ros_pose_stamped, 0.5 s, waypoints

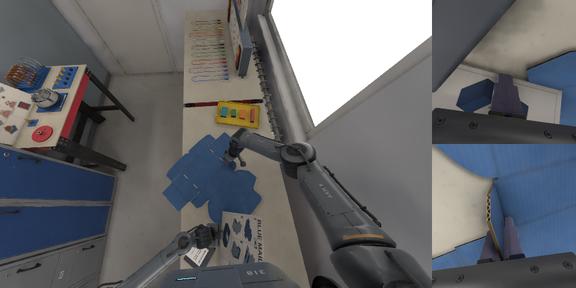R 461 -99 19, -18 20 -96, -62 74 27, 6. L 78 -16 32, -9 -37 -92, 99 -8 -6, 0. Base. Head -4 67. Camera 218 -4 924, 39 -3 -92, -7 -100 0
right_pose: {position: {x: 0.4613, y: -0.0989, z: 0.0185}, orientation: {x: 0.339, y: -0.931, z: -0.128, w: 0.052}}
right_gripper: {position: 0.0062}
left_pose: {position: {x: 0.0778, y: -0.0165, z: 0.0319}, orientation: {x: 0.716, y: 0.670, z: -0.162, w: 0.107}}
left_gripper: {position: 0.0000}
base: {forward: 0.0000, left: 0.0000, turn_left: 0.000}
head: {pan: -0.072, tilt: 1.174}

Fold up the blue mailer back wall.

right_pose: {position: {x: 0.4603, y: -0.0990, z: 0.0169}, orientation: {x: 0.345, y: -0.929, z: -0.128, w: 0.051}}
right_gripper: {position: 0.0000}
left_pose: {position: {x: 0.0928, y: -0.0120, z: 0.0342}, orientation: {x: 0.757, y: 0.627, z: -0.162, w: 0.091}}
left_gripper: {position: 0.0400}
